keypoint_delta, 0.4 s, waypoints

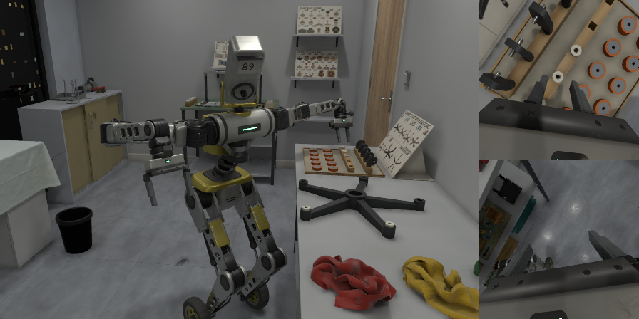R -199 451 1024, 23 93 -29, -79 0 -62, 110. L 584 535 2002, 11 91 -41, -97 0 -26, 44. Base. Camera 634, 0 31 95, 100 0 0

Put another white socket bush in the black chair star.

R500500500 L504544487 B500500500
